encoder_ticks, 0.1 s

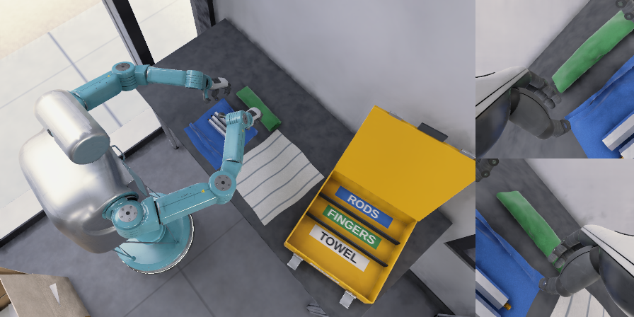R joints 85 20 -85 66 53 -56 45, 675 -105 68, 0 0 -100, 98 18 0, 30, tips 15 24 125, 21 69 125, 4 69 125. L joints 80 18 -75 70 41 -67 53, 665 98 69, 0 1 -100, -100 4 0, 32, tips 15 -23 124, 21 -70 125, 5 -70 125. Torso joints 265. Base. Camera 230 -642 1339, 21 33 -92, 77 -63 -4
3019,2279,1078,2803,2650,1413,2556,30,15,24,125,21,69,125,4,69,125,2953,2257,1190,2845,2512,1290,2646,32,15,-23,124,21,-70,125,5,-70,125,265,0,0,2048

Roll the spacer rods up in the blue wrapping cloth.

3014,2275,1078,2792,2649,1422,2551,24,15,29,124,21,67,125,4,68,125,2946,2254,1188,2837,2508,1300,2643,28,15,-26,124,21,-70,125,5,-70,125,265,0,0,2048
